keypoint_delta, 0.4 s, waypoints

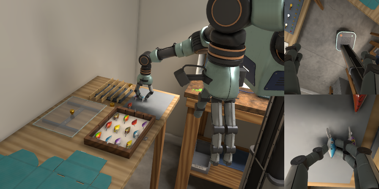R 57 745 1396, 0 100 0, -96 0 27, 12, tips 0 -15 145, 12 14 146, -12 14 146. L 150 303 440, 0 100 0, -9 0 100, 126, tips 0 75 145, 12 -74 147, -12 -74 147. Base. Camera 763, 3 46 89, 100 -7 0

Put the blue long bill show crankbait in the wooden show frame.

R492458483489500504512500498t500511495i500492497m500491497 L500500500500500500500500500 B500500500
